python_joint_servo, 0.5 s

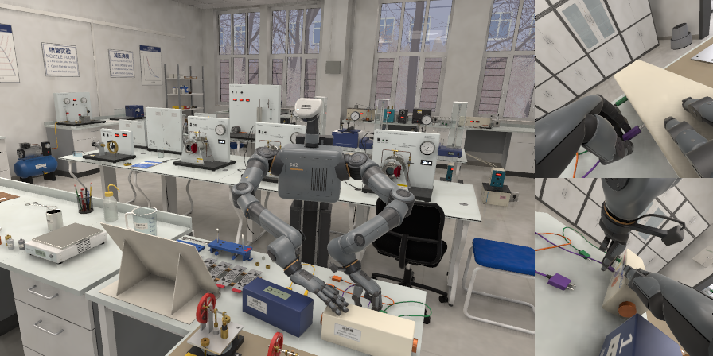R joints 69 21 -71 60 95 -35 -28, 675 100 63, 7 17 -98, 38 91 18, 29, tips 58 103 74, 33 143 96, 6 155 99, -22 145 96. L joints 59 48 -63 74 -142 90 -63, 643 256 49, 14 -2 -99, -25 -97 -2, 12, tips 16 -32 123, 25 -61 124, 6 -60 125, -14 -43 57. Torso joints 682. Base. Camera 1739 156 780, -94 -20 -26, -21 98 2
right.servo_j([1.203, 0.362, -1.242, 1.042, 1.655, -0.618, -0.493])
right.gripper.move(0.029)
right.move_thumb(0.058, 0.103, 0.074)
right.move_index(0.033, 0.143, 0.096)
right.move_middle(0.006, 0.155, 0.099)
right.move_ring(-0.022, 0.145, 0.096)
left.servo_j([1.028, 0.831, -1.097, 1.297, -2.479, 1.577, -1.103])
left.gripper.move(0.012)
left.move_thumb(0.016, -0.032, 0.123)
left.move_index(0.025, -0.061, 0.124)
left.move_middle(0.006, -0.060, 0.125)
left.move_ring(-0.014, -0.043, 0.057)
torso.move(0.682)
base.move(0.000, 0.000, 0.000)

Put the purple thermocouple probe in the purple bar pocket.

right.servo_j([1.206, 0.350, -1.246, 1.024, 1.653, -0.623, -0.489])
right.gripper.move(0.028)
right.move_thumb(0.058, 0.103, 0.075)
right.move_index(0.034, 0.142, 0.097)
right.move_middle(0.006, 0.152, 0.103)
right.move_ring(-0.021, 0.144, 0.097)
left.servo_j([1.020, 0.844, -1.097, 1.315, -2.479, 1.569, -1.093])
left.gripper.move(0.016)
left.move_thumb(0.015, -0.031, 0.123)
left.move_middle(0.006, -0.062, 0.125)
left.move_ring(-0.014, -0.042, 0.060)
